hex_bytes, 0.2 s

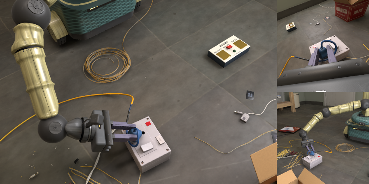R -47 678 370, 89 43 16, 18 0 -98, 25. Camera 776, -3 79 61, 100 4 0

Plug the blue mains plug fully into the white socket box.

7B0801823800800800FFF
